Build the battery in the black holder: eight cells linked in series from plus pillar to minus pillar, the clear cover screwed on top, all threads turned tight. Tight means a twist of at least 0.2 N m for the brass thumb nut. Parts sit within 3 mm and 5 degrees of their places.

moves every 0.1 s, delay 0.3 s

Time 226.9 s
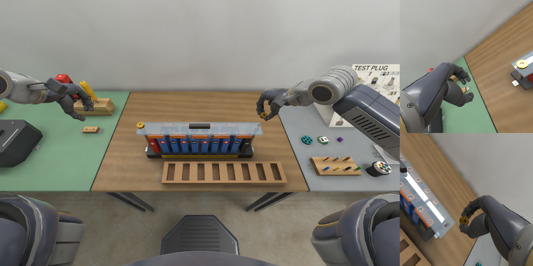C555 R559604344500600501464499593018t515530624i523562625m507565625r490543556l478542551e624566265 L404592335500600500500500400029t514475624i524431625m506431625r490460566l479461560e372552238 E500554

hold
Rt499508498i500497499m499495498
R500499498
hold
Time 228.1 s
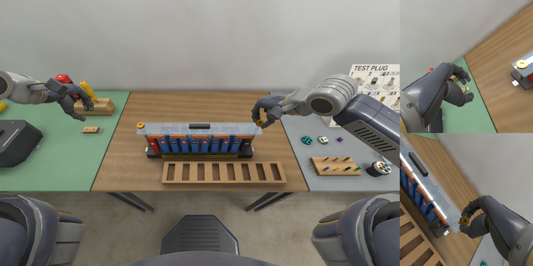C555 R554606337500600500461500592019t515529624i524562625m506565625r490543556l478542551e624568262 L404592335500600500500500400029t514475624i524431625m506431625r490460566l479461560e372553238 E500554

hold
R500500499
hold
hold
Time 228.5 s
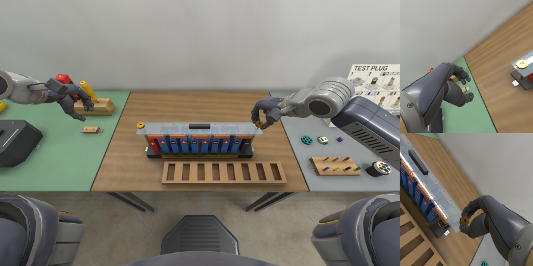C555 R555608337500600500461500592019t515530624i524562625m506565625r490543556l478542551e624569262 L404592335500600500500500400029t514475624i524431625m506431625r490460566l479461560e372553238 E500554

R500503499
R500505499
R500504499
hold
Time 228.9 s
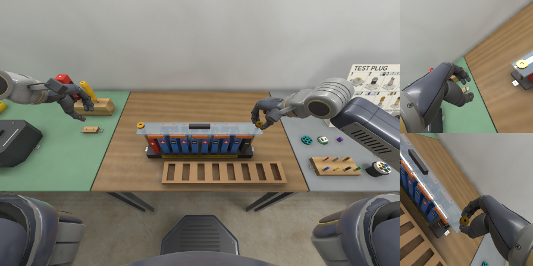C555 R554608337500600500461500592019t515530624i524562625m506565625r490543556l478542551e624569262 L404592335500600500500500400029t514475624i524431625m506431625r490460566l479461560e372553238 E500554

hold
R500499499t500507498i500498499m500496498 L513504499500499500500t501505500i500496500m500496500
Rt500502500i500499500m500498500 L528508500500497500500t501509500i500492500m500492500
Rt500499500i500501500m500501500 L540511501501496500500
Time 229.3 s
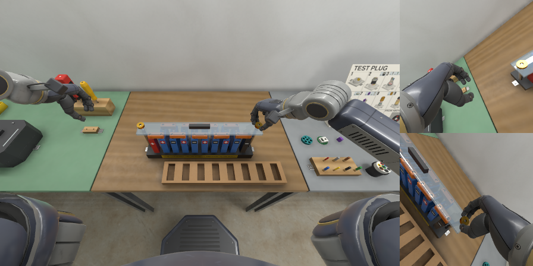C555 R554610337500600500461500592018t515530624i524562625m506565625r490543556l478542551e624570262 L404592335500600500500500400029t514475624i524431625m506431625r490460566l479461560e372553238 E500554

Rt500498500i500502500m500502500 L547514501501495500500e503491533
Rt500497500i500504500m500503500 L551515501500495500500e504488540
Rt500496500i500505500m500504500 L551515501500495500500
R501499499t500489500i500513500m500511500r500498504l500499504 L549515501500494500500
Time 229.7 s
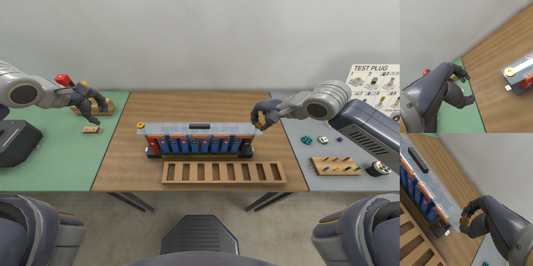C555 R554610337500600500461500592021t514528624i524563625m506566625r490543556l478542551e624570262 L417596336500600500505500400044t515483624i524424626m506424625r490460566l479461560e372552243 E500554

Rt501490500m500509500r500499504l500499503 L544516501500494500500
Rr500498507l501498506 L527520500e510505533
Rr500499504l500500503 L510522499e506509515
R499499498r500500503l500500503e500496501 L501514498e501508504
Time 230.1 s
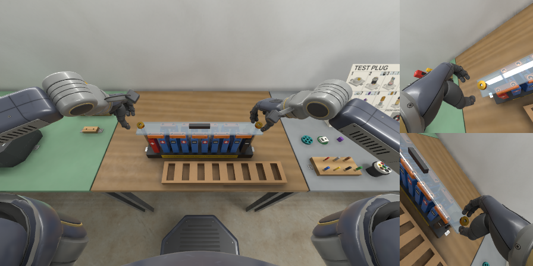C555 R554609337500600500461500592037t514521624i524572625m506574625r490542558l478541552e624570262 L439603337500600500513500401046t515484624i524423625m506423625r490460566l479461560e375548263 E500554

Rr500500502l500500502 Le499503500
Rr500500502
Rr500500502
Rr500500502l501500501
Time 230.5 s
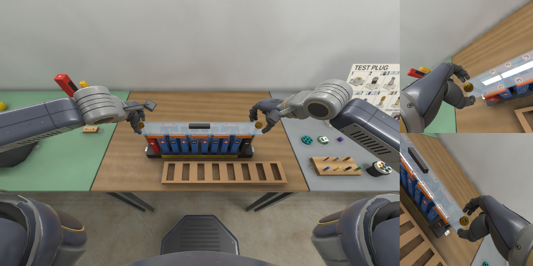C555 R554609337500600500461500592046t515516624i524577625m506577625r490541563l478540557e624570262 L443610337500600500515500401046t515484624i524423625m506423625r490460566l479461560e378551272 E500554

hold
R494500504r500499501l501500501 L496500505
R485502513 L489500514
R482503517 L487500518
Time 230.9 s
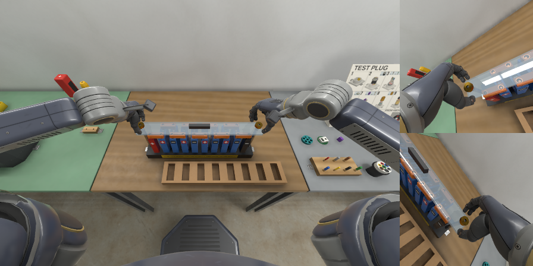C555 R554609337500600500461500592046t515516624i524577625m506577625r490541565l478540559e624569262 L443610337500600500515500401046t515484624i524423625m506423625r490460566l479461560e378551272 E500554

R486502515 L490500517
R493500514t499504500 L497499515t500496500
R500499514t498506500 L504498514t501494500e505498511
R507499512t497507499 L510499511t503493500e508498515
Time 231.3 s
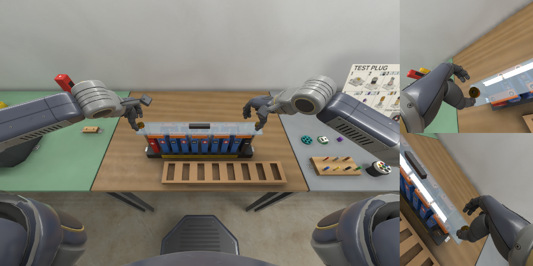C555 R549610342500600500461500592050t516512625i524577625m506577625r490540566l479540559e622569269 L439610343500600499515499401050t514488624i524423625m506423625r490460566l479461560e378552272 E500554

R513499509t496506499 L515499506t505493500e507499515
R517499504t495503499 L517499499t507495500
R517500496t494500500 L517499492t508499500
R514500489t496497500 L513500486t508504501
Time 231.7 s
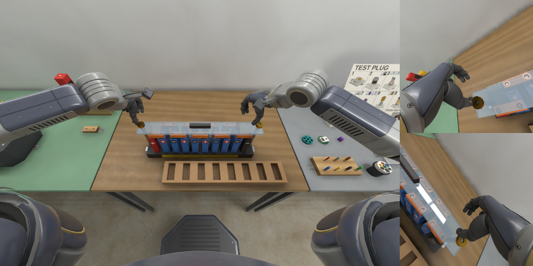C555 R549610347500600500461500592044t518518624i524577625m506577625r490540566l479540559e620569274 L441610348500600500515500401045t510483624i524423625m506423625r490460566l479461560e380552275 E500554

R509500485t497494501 L507500482t506509502
R501500483t499491501 L498500482t502511502
R494500483t502489501e502498495 L491500485500499500500t498512501
R488500487t505490501 L486500491t495510500
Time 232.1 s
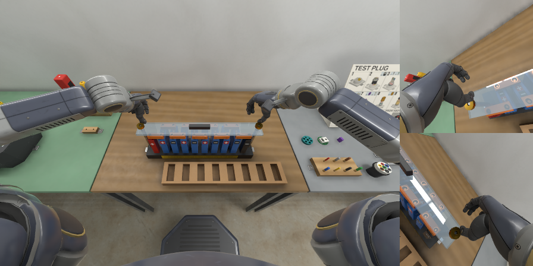C555 R554610346500600500461500592037t512525623i524577625m506577625r490540566l479540559e621570269 L446610345500600500514500401036t519474623i524423625m506423625r490460566l479461560e381552278 E500554

R483499493t509493501 L483500497t493508500e493498486
R482499501t510498501 L484500504t491503500e496497491
R485499508t509503501 L488500511t491498500
R492499513t506507501 L494500514t493494500
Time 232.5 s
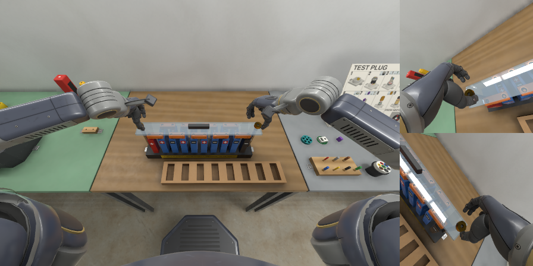C555 R552611341500600500461500592050t508511624i524577625m506577625r490540566l479540559e622570267 L442610342500600500515500401050t523488625i524423625m506423625r490460566l479461560e378552275 E500554

R499499514t502508500 L502500514t496491500
R506499512t499508500 L509500510t500490500
R512499507t497506500 L514499505t503492500
R515500502t495504500 L516498499t506493500
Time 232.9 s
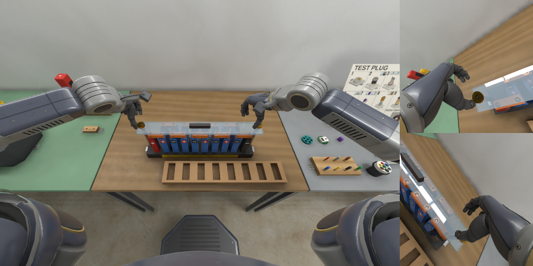C555 R548610345500600500461500592051t520511625i524577625m506577625r490540566l479540559e621569273 L439610346500600500515500401053t511491624i524423625m506423625r490460566l479461560e379551273 E500554

R516500496t494501500e505499488 L516499492t509497500
R514501490t493497499e506497486 L513500487t509502500
R510501485t493493500e505500486 L508500483t509508501
R503501482t495489500 L500500481500500500500t507513502
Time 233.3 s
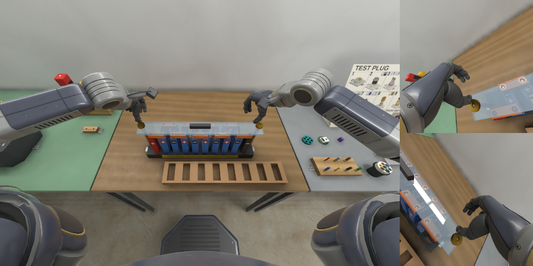C555 R552610348500600500461500592040t521522625i524577625m506577625r490540566l479540559e621570272 L444610348500600500515500401039t508476623i524423625m506423625r490460566l479461560e382552278 E500554

R495500482t498485501 L492501483t502516502
R488500485t502485501 L486501488t497517502
R482500491t506488501 L482501496t494513501e493498486
R481500500t509495501 L483501504t492507501
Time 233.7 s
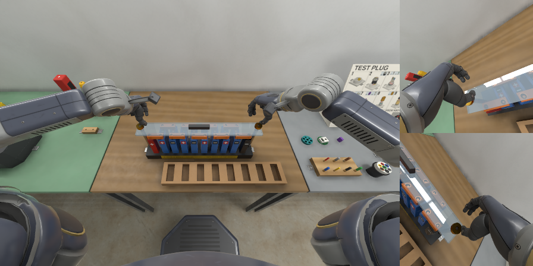C555 R554610343500600500461500592038t509524623i524577625m506577625r490540566l479540559e622569266 L445610343500600500515500401037t523475623i524423625m506423625r490460566l479461560e380552276 E500554

R484500508t509501501 L487501511t491501500
R491500512t507506501 L495501514t494496500
R499499514t504510501 L503500514t496492500
R506499512t500510501 L509499509t499491500
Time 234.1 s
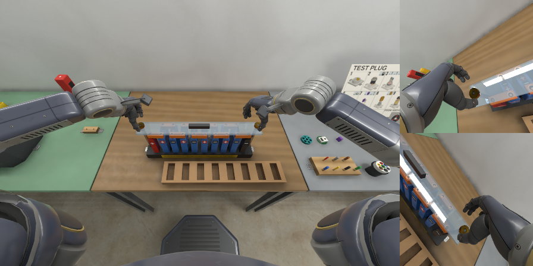C555 R549611342500600500461500592057t513505624i524577625m506577625r490540566l479540559e622570270 L440610343500600500515500401056t518494625i524423625m506423625r490460566l479461560e378552273 E500554

R512499508t497509500 L514498505t503490500
R515500502t495507500 L517498499t507491500
R517500496t493503499e505499488 L517499493t510494500
R515501490t492499500e506498486 L514500487t512500501e502497504
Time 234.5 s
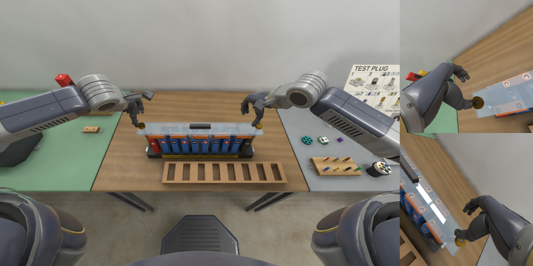C555 R549610347500600500461500592048t522514625i524577625m506577625r490540566l479540559e620570274 L441611348500600500515500401051t506489624i524423625m506423625r490460566l479461560e380553275 E500554

R510501485t492495500 L509500482t512506502
R503501482t494490501 L501500481t509512502
R495500482t498487501 L493501483t504515502
R488500486t502486501 L486501488t498515502
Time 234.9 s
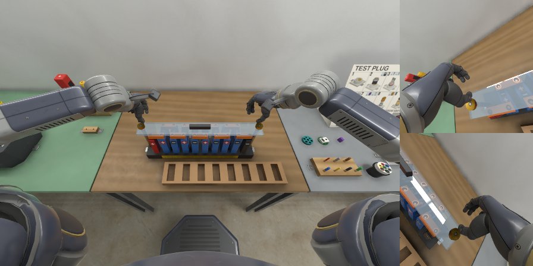C555 R554610346500600500461500592035t516527623i524577625m506577625r490540566l479540559e622569269 L445610346500600500515500401033t514471622i524423625m506423625r490460566l479461560e382552278 E500554

R483500492t506488501 L483501496t495512501
R481500499t510494501 L483500504t493508500
R483500506t511501501 L487501510t492501500
R490500512t509507501 L493500513t491496500e502498504
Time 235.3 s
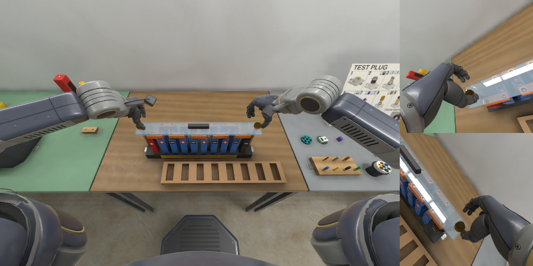C555 R552610342500600500461500592049t506513623i524577625m506577625r490540566l479540559e622570267 L442610342500600500515500401048t525486625i524423625m506423625r490460566l479461560e378552274 E500554

R498499514t505510500 L501500514t491490500e505496510
R505499513t501512500 L508499512t495486500e507499514
R511500509t498511500 L514499507t501484500e507501515
R515500503t495508500 L516499500t506486500
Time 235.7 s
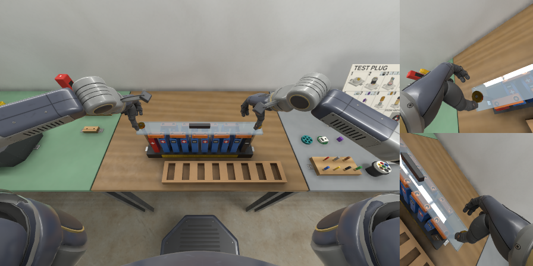C555 R548610345500600500461500592055t519506625i524577625m506577625r490540566l479540559e621569273 L439610346500600500515500401059t514497624i524423625m506423625r490460566l479461560e379552274 E500554

R517500496t493505500 L517499493t510490500
R514500490t494500500 L513499486t511497500
R509500485t494496500e505498487 L507500482t510504501
R502500482t495491500 L500500482t507509502
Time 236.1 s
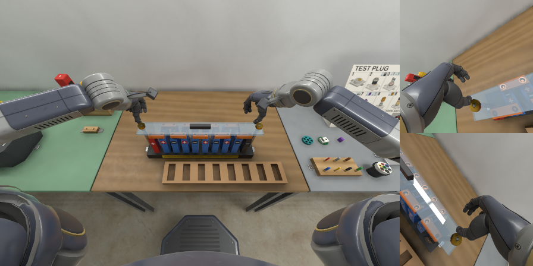C555 R552610348500600500461500592040t520522624i524577625m506577625r490540566l479540559e621570272 L444610348500600500515500401040t507478623i524423625m506423625r490460566l479461560e381552277 E500554

R495500481t498487501 L492500483t502513502
R493500481t502485501 L490500483t498515502
R496500480t507486502 L493501480t493515502e496496489
R499500484t509493501 L496501483t491512501e496497492
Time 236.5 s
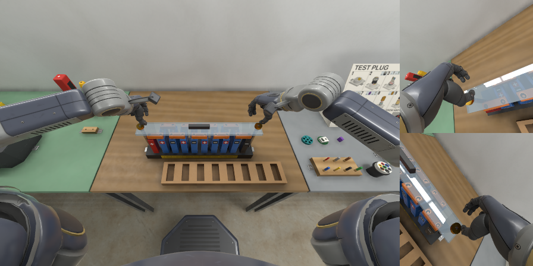C555 R555610343500600501461500592035t509526623i524577625m506577625r490540566l479540559e622569266 L445610343500600500515500401034t523472623i524423625m506423625r490460566l479461560e380552276 E500554

Rt503500500 Lt494503500
Rt501504500 Lt497497500
R501500500
Rt500503500
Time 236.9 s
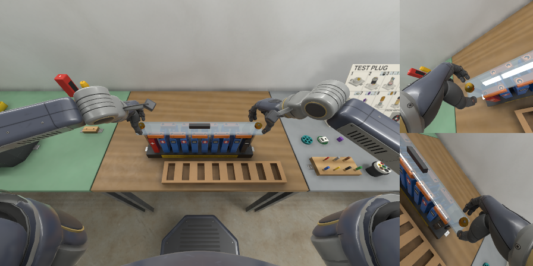C555 R554610338500600500461500592050t515511624i524577625m506577625r490540566l479540559e624570263 L444610337500600500515500401050t517488625i524423625m506423625r490460566l479461560e379551273 E500554

R500499498
hold
R499499498 L500499497
hold
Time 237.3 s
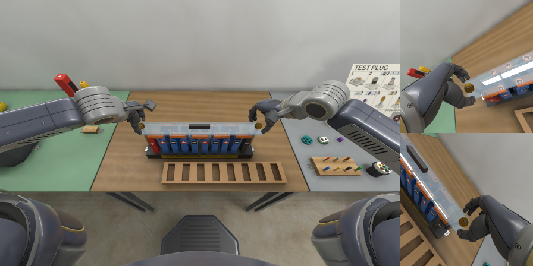C555 R554610337500600500461500592046t515515624i524577625m506577625r490540566l479540559e624570262 L444610337500600500515500401047t515484625i524423625m506423625r490460566l479461560e378551272 E500554

R500500499
hold
hold
R490499507 L492500508
R482499514 L485500517
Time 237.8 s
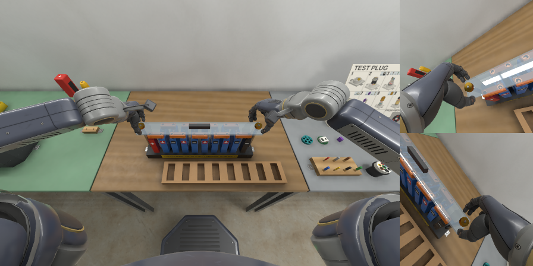C555 R554610337500600500461500592046t515516624i524577625m506577625r490540566l479540559e624570262 L444610337500600500515500401046t515484625i524423625m506423625r490460566l479461560e378551272 E500554

R482500515 L486500519
R488499514 L492500517
R496499514t499506500 L499499516t501495499e505497510
R503499515t498506500 L507499514e506497514
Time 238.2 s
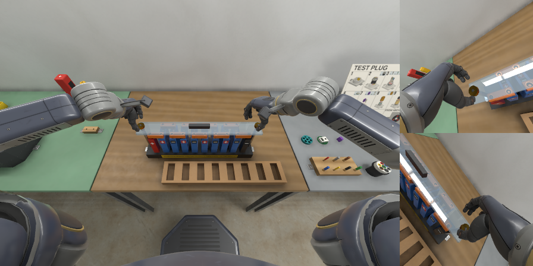C555 R549610341500600500461500592050t515512624i524577625m506577625r490540566l479540559e622570268 L440610342500600500515500401048t515486625i524423625m506423625r490460566l479461560e378552272 E500554

R510500511t497504500 L514499509t504495499
R515500507 L518499503t505496500
R517500499t499499500 L518499494
R517499492t499497500 L516499487t506502501
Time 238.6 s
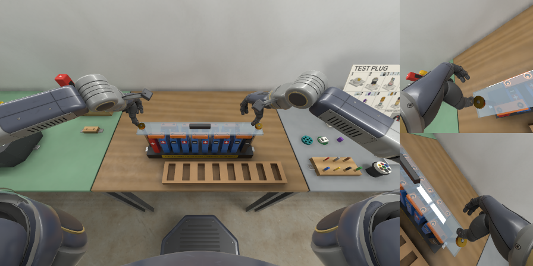C555 R549611347500600500461500592045t516517624i524577625m506577625r490540566l479540559e620570274 L440611348500600500515500401046t511484624i524423625m506423625r490460566l479461560e380552275 E500554

R510499486t500496500e506498486 L510500482t505505501
R504500482t500493500 L502500480t502508501
R496500481t502491501 L492499483t500507501e495496488
R489500483t503491501 L487499488t498506501
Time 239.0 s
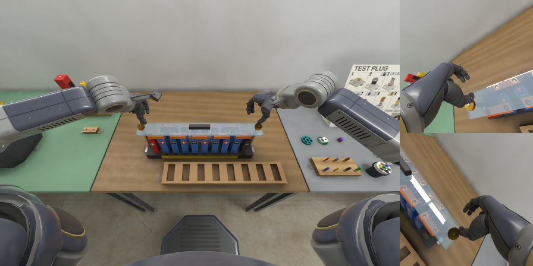C555 R555611347500600500461500592040t514522624i524577625m506577625r490540566l479540559e621571269 L446611346500600500515500401039t517477624i524423625m506423625r490460566l479461560e382552279 E500554

R482499490t506494501 L483500495t497503500
R480499498t507499500 L482501502t496501500
R483500506 L487500510t497499500
R489500512t501504500 L493500515t497497500
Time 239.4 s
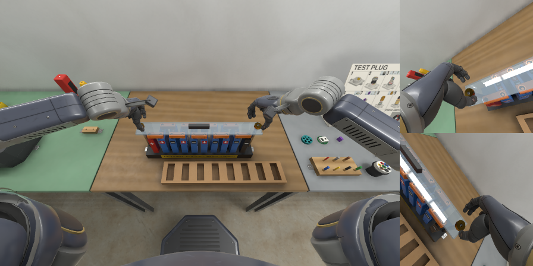C555 R553610341500600500461500592049t512512624i524577625m506577625r490540566l479540559e622570266 L443610341500600500515500401048t519486625i524423625m506423625r490460566l479461560e379551275 E500554

R497500514t498504500 L501499515t499496499
R504499514 L508499513t501495499
R510499511 L514499508e508498517
R515499507t495502500 L518499503t505496500e510497518
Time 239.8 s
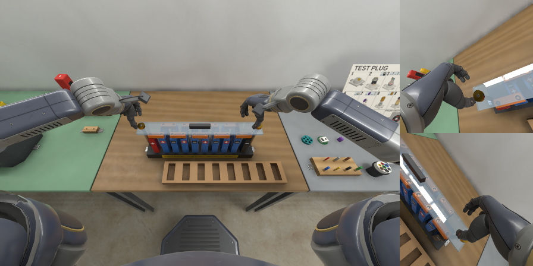C555 R547610344500600500461500592048t517513624i524577625m506577625r490540566l479540559e621570272 L438610345500600500515500401049t513487625i524423625m506423625r490460566l479461560e378552272 E500554

R519499500t494501500 L519499496
R518500492e506499485 L517499488t508502501
R512500485t496497500 L510499482t507506501
R506500481t497493500 L503500479t505509502
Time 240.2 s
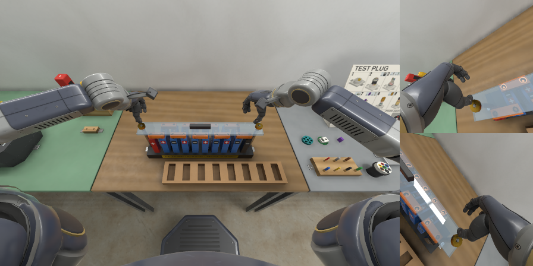C555 R552610348500600500461500592043t516518624i524577625m506577625r490540566l479540559e621570273 L444610349500600500515500401041t511479623i524423625m506423625r490460566l479461560e381551277 E500554

R497500481t500492500 L493500482t501508501
R489500484t503492500 L487500487t498506501
R483500490t505494501 L483500496t496502500
R480500497t507498501 L483500503t496499500
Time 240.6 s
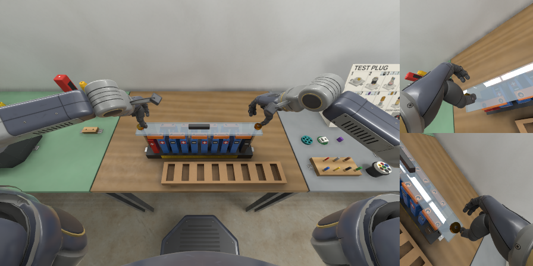C555 R555610343500600500461500592042t510520624i524577625m506577625r490540566l479540559e622570266 L446610342500600500515500401044t519482625i524423625m506423625r490460566l479461560e380551278 E500554

R483500506t506502501 L486500510e498499495
R488500512t504505500 L492500514t498496499e502497503
R496500514t502505500e495495514 L500499516t499495499
R503499515t500504500 L508499514
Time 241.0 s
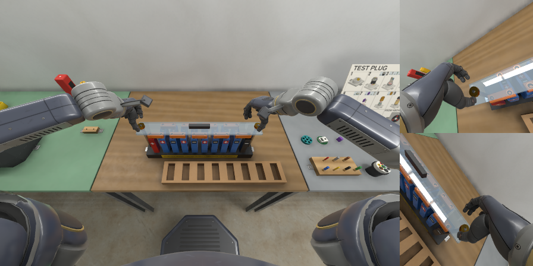C555 R549610341500600500461500592051t514511624i524577625m506577625r490540566l479540559e622570269 L440611342500600500515500401050t516488625i524423625m506423625r490460566l479461560e378552272 E500554

R510499511t498502500 L514499508t501497500
R515499506t497502500 L518499502t504498500
R517499499 L517499494t504501500
R516500492t497499500 L515500488t505504501
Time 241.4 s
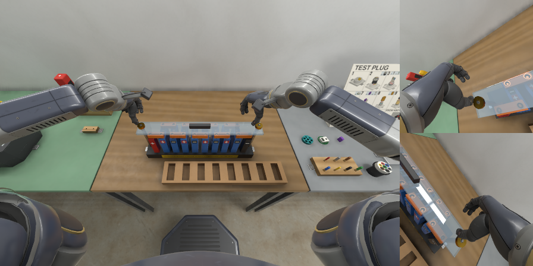C555 R548610347500600500461500592046t518516625i524577625m506577625r490540566l479540559e620568274 L440610348500600500515500401044t512482624i524423625m506423625r490460566l479461560e380551274 E500554

R511500485t497496500 L509500483t503506501
R506500481t496491500 L502500480t503510502e497497494
R498500480t498487501 L494500480t501513502
R492500479t501483502 L489500481t498518502
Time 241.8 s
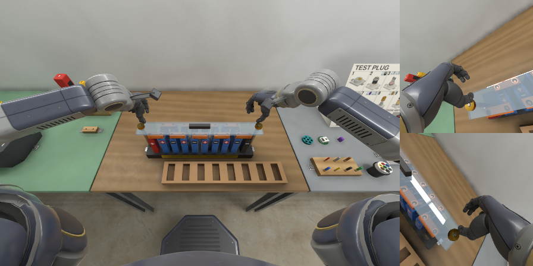C555 R554610347499600500461499592036t517526624i524577625m506577625r490540566l479540559e621569269 L446610346500600500515500401037t515475623i524423625m506423625r490460566l479461560e382551279 E500554

R494500477t504478503 L492500479t494524502
R498500476t509473503 L495501476t489528502
R499502480t512472503m501500500e502499492 L496501481t487527501
Rt506495500 Lt494504500
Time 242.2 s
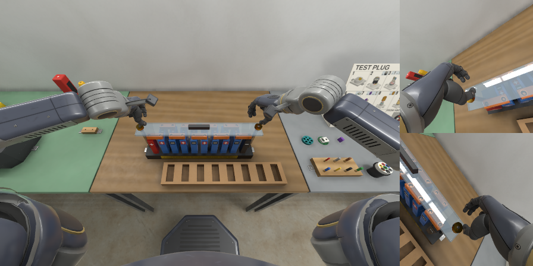C555 R554610341500600501461499592030t506532621i524577625m506577625r490540566l479540559e622570263 L444610340501600501515501401029t526467622i524423625m506423625r490460566l479461560e379551273 E500554

Rt500507500 Lt499492500
Rt498511500 Lt501489500
Lt501492500
R500498497
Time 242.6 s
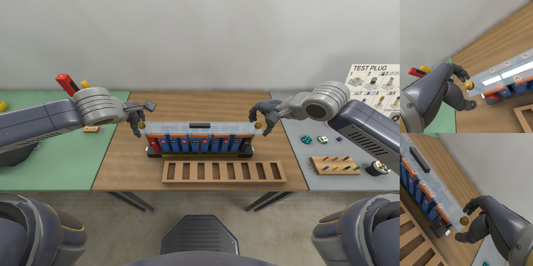C555 R554610337500600500461499592056t517506624i524577625m507577625r490540566l479540559e624570263 L444610337500600501515500401056t513494624i524423625m506423625r490460566l479461560e378551273 E500554

R500497496t500502500
hold
R500499499
hold
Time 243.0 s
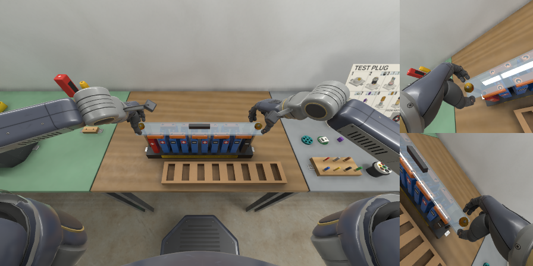C555 R554610337500600500461500592046t515515625i524577625m507577625r490540566l479540559e624570262 L444610337500600500515500401046t515484624i524423625m506423625r490460566l479461560e378551272 E500554

hold
hold
R500500499500504500500t500505500i500496500m500495500 L500500498500504500500t500496500i500505500m500504500
R500500499500508500500 L500501499500508500500
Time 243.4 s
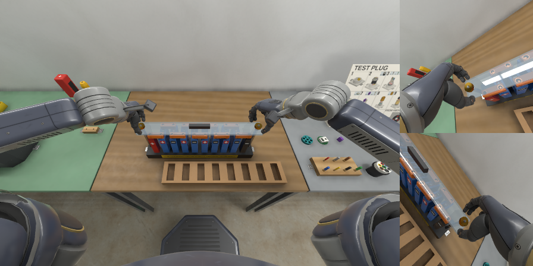C555 R554610337500600500461500592046t515516624i524577625m507577625r490540566l479540559e624570262 L444610337500600500515500401046t515484624i524423625m506423625r490460566l479461560e378551272 E500554

R499501499500510500500t500505500i500496500m500495500 L499501499500510500500t500496500i500505500m500504500
R499501499500510500500t500504500i500496500m500495500 L499501499500509500500t500496500i500505500m500504500e496500491
R500501499t500504500i500496500m500495500 L500500499500506500500t500496500i500505500m500504500
Rt500504500i500496500m500495500 Lt500496500i500505500m500504500
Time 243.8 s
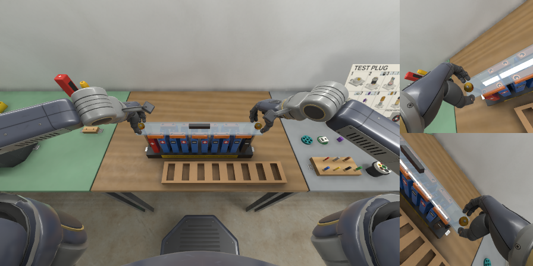C555 R554610337500600500468500595038t515520625i524573625m507573625r490540566l479540559e624570263 L444611337500600500507500400039t515481624i524427625m506426625r490460566l479461560e377552271 E500554

Rt500505500i500496500m500495500 Lt500495500i500506500m500504500
Rt500505500i500496500m500495500 Lt500495500i500506500m500504500
Rt500505500i500496500m500495500 Lt500495500i500501500m500504500
Rt499500500i500496501m500497500 Lt500495500m500504500
